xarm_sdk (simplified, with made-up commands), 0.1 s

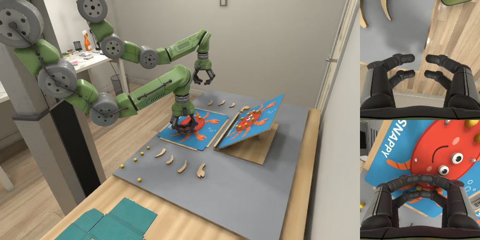R 461 50 25, 1 0 -100, 94 35 1, 0, tips 18 -6 129, 18 6 130, -18 6 131, -18 -6 129. L 513 457 75, 1 0 -100, -98 21 -1, 19, tips 18 17 131, 18 -17 131, -18 -17 130, -18 17 130. Base. Camera 606 -742 580, -17 83 -53, 98 16 -6
right.set_servo_cartesian([460.7, 50.4, 25.1, 179.6, -0.1, 110.7])
right.set_gripper_position(0)
right.move_thumb(18.4, -5.5, 129.5)
right.move_index(18.4, 6.1, 130.2)
right.move_middle(-18.4, 5.9, 130.8)
right.move_ring(-18.4, -5.6, 129.3)
left.set_servo_cartesian([513.1, 456.6, 74.8, -179.5, -0.1, -102.3])
left.set_gripper_position(128)
left.move_thumb(18.4, 17.5, 130.6)
left.move_index(18.4, -17.5, 130.7)
left.move_middle(-18.4, -17.5, 130.3)
left.move_ring(-18.4, 17.2, 130.3)
base.move(0.0, 0.0, 0.0)

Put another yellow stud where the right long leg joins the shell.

right.set_servo_cartesian([461.5, 50.4, 24.3, 179.9, -0.1, 110.6])
right.move_thumb(18.4, -3.3, 128.9)
right.move_index(18.4, 0.7, 127.4)
right.move_middle(-18.4, -1.0, 127.3)
right.move_ring(-18.4, -0.1, 127.8)
left.set_servo_cartesian([513.7, 456.7, 73.8, -179.6, -0.1, -102.3])
left.set_gripper_position(126)
left.move_thumb(18.4, 16.6, 130.6)
left.move_index(18.4, -17.1, 130.3)
left.move_middle(-18.4, -17.7, 130.4)
left.move_ring(-18.4, 16.4, 130.2)
base.move(-0.2, -0.1, 0.0)
